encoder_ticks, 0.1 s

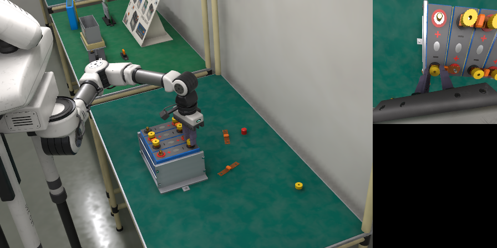R joints -83 91 83 120 85 96 107, 624 162 154, -1 0 -100, -59 81 0, 24. Torso joints 645. Base. Camera 643 -1204 1160, -2 82 -57, 100 -4 -8
1108,3087,2989,3410,3011,3140,3261,24,645,0,0,2048

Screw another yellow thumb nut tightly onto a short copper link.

1108,3087,2988,3409,3011,3141,3270,34,645,0,0,2048
